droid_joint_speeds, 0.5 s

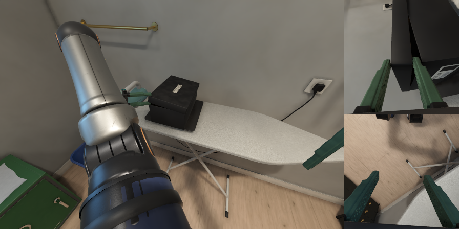R joints 123 5 -85 84 -57 100 -97, 346 36 1193, 0 0 -100, 0 100 0, 80. L joints 11 121 -109 95 -104 -95 -67, 193 609 1055, 99 -9 -13, -13 1 -99, 39. Torso joints 372. Camera 76 77 1401, 32 69 -64, 91 -42 0

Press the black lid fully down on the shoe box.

[0.00, 0.00, 0.00, 0.00, 0.00, 0.00, 0.00, 0.00, 0.04, -0.06, -0.23, -0.10, -0.01, -0.20, -0.01, 0.51, 0.000]
